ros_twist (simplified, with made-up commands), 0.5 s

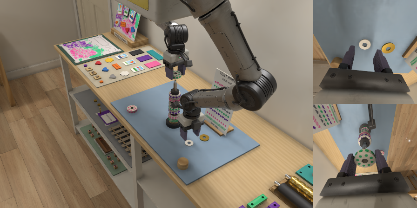R -106 -3 1081, 0 0 -100, 100 3 0, 51. L -81 145 866, 0 0 -100, -99 12 0, 50. Camera 592 902 1737, -45 -68 -58, -83 55 0

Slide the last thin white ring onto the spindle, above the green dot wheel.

right_twist: {linear: {x: -0.003, y: 0.003, z: -0.051}, angular: {x: 0.00, y: 0.00, z: 0.00}}
right_gripper: {position: 0.048}
left_twist: {linear: {x: 0.001, y: 0.000, z: -0.059}, angular: {x: 0.00, y: 0.00, z: 0.00}}
left_gripper: {position: 0.050}
